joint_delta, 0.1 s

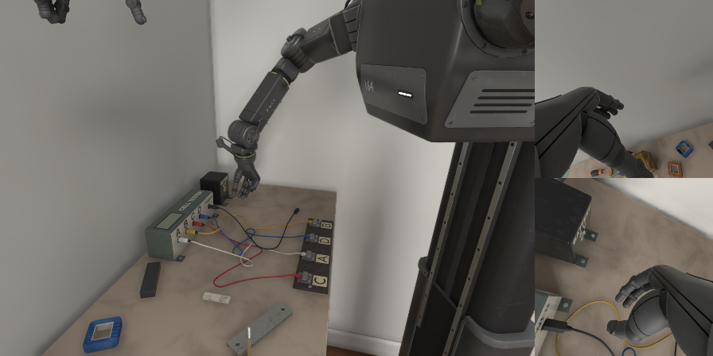R joints 67 77 -118 102 -120 51 -6, 347 -436 81, 37 30 -88, -55 -69 -47, 25, tips 13 21 105, 20 58 105, 5 58 105, -8 34 56, -18 33 49. L joints 135 15 -113 100 94 -68 82, 510 -15 531, 0 0 -100, -100 0 0, 81, tips 13 10 103, 18 -89 104, 3 -90 105, -11 -90 102, -24 -88 86. Torso joints 910. Base. Camera 336 434 487, -9 -92 -37, -100 9 1

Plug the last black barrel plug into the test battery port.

R482515502541489546639499t500500500i500500500m500500500l501500501
